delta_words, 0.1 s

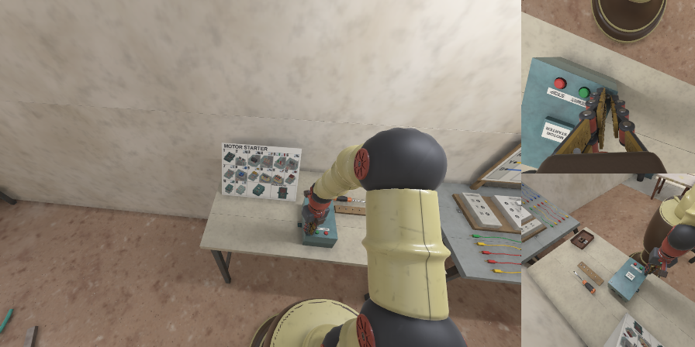R 213 850 424, 0 100 -1, -95 0 -31, 7. Base. Camera 972, 0 75 67, 100 0 0

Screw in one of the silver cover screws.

R up 1 tipaway 0 open 15 B500500500
